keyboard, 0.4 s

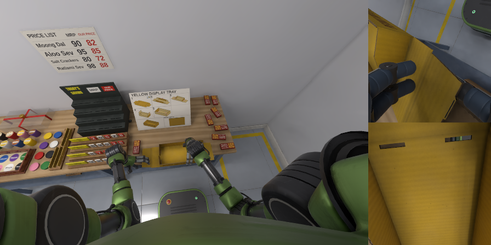R 22 900 321, -14 99 -1, 11 1 -99, 126, tips 0 -86 138, 12 85 139, -12 84 140. L -254 917 241, 76 65 5, -60 73 -34, 30, tips 0 24 144, 12 -23 145, -12 -23 146. Base. Camera 945, 0 85 53, 100 0 0

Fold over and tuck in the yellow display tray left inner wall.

R> f4 s1 middle 0 1 0 L> d21 r52 w30 i8 e6 z8 thumb 0 12 4 index 0 -6 2 middle 0 -7 2
